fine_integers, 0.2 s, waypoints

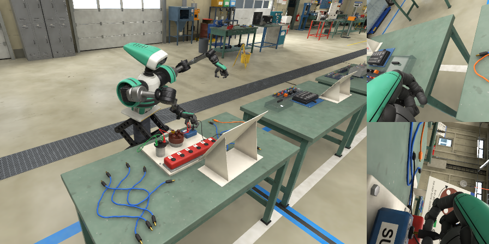R 449 -7 81, 61 -65 -46, 78 61 17, 0, tips 17 35 106, 22 55 108, 7 45 63, -10 43 55, -22 42 51. L 448 457 324, 1 -1 -100, -92 -39 0, 16, tips 18 -25 106, 17 -68 108, 6 -44 74, -10 -40 66, -21 -39 60. Base. Camera 1053 -1311 917, -41 77 -48, 87 49 4
44877,-738,8071,10008,18125,-3906,0,1677,3516,10613,2234,5508,10812,652,4460,6308,-1019,4308,5546,-2208,4165,5070,44840,45698,32441,26135,-17319,173,1583,1759,-2515,10605,1745,-6805,10766,644,-4392,7387,-1002,-4023,6618,-2141,-3908,5974,0,0,0

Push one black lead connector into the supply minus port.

44761,-737,7733,9875,18237,-3890,0,1916,4909,9816,2153,4230,9910,649,4396,6322,-1069,4261,5570,-2155,4207,5137,44823,45686,32443,26133,-17319,163,1590,1752,-2550,10605,1747,-6811,10762,642,-4377,7415,-1004,-4023,6627,-2081,-3920,5892,13,0,0
